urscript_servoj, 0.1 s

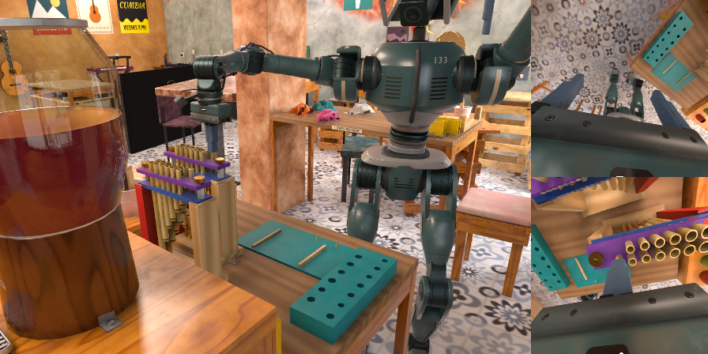R joints 119 69 -122 74 -80 88 25, 468 -521 327, 2 -1 -100, -40 -92 0, 0. L joints 142 16 -124 54 -41 108 -149, 487 165 614, 0 0 -100, 0 -100 0, 110. Torso joints 426. Base. Camera 1423 -68 615, -90 -28 -34, -29 96 -2
servoj([2.0782, 1.2002, -2.1239, 1.2862, -1.3883, 1.5331, 0.4437]) # right
rq_move(255) # right
servoj([2.4802, 0.2717, -2.1608, 0.9479, -0.7215, 1.8843, -2.5962]) # left
rq_move(0) # left
set_torso([0.426])
set_base([0.000, 0.000, 0.0000])

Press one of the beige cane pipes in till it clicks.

servoj([2.0328, 1.1933, -2.1391, 1.2718, -1.3721, 1.4979, 0.4297]) # right
rq_move(251) # right
servoj([2.4658, 0.2482, -2.1610, 0.9066, -0.7221, 1.8988, -2.6079]) # left
set_torso([0.424])
set_base([0.000, 0.000, 0.0007])
